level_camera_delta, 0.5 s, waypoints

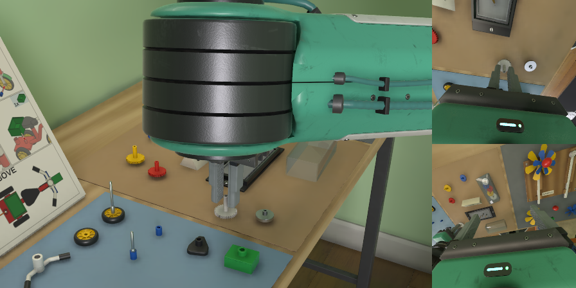R 50 264 1055, 0 100 0, 55 0 83, 110. L 18 472 726, 0 100 0, 87 0 -49, 16. Camera 503, 0 47 88, 100 -1 0

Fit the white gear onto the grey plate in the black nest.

R500500500500500500500 L500488500501500500487
